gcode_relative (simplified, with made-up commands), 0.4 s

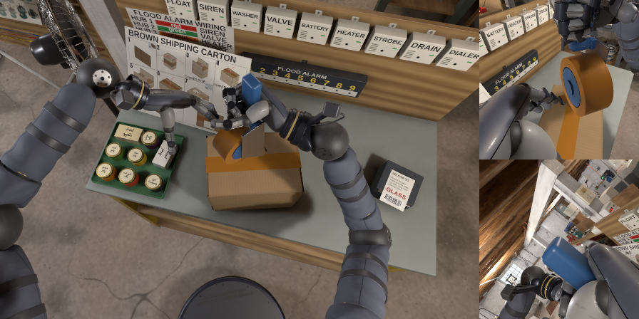R 530 -97 521, -4 100 7, 99 4 10, 5, tips 15 9 124, 19 19 82, 6 39 65, -9 34 62, -15 28 90. L 546 -42 380, -52 -23 -82, -40 91 0, 96, tips 17 12 123, 21 -106 124, 4 -107 125, -12 -108 121, -28 -105 102. Base. Camera 227 -92 992, 37 -6 -93, -18 -98 -1

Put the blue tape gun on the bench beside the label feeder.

T1 G91 G1 X-0.3 Y-0.6 Z0.1 A-0.1 B0.0 C-0.2 S5.1
T2 G91 G1 X0.5 Y-0.5 Z-0.1
T2 M100 (little) 0.0 -1.2 -0.1
M100 (base) 0.0 0.0 -6.3
